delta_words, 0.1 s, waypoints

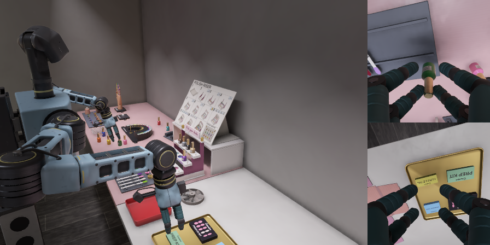R -38 518 604, 12 99 3, -25 0 97, 28, tips 19 -22 131, 19 22 131, -19 22 131, -19 -22 131. L -413 592 1421, 24 97 7, -28 0 96, 26, tips 18 21 131, 19 -21 131, -19 -13 132, -19 13 132. Base. Camera 1458, 0 33 94, 100 1 0

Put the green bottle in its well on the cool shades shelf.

R right 0t500500500i500500500m500500501r500501500 L right 17 up 6 near 8 tipaway 0 close 1t500501500i500499500m500507498r500493498 B500500500
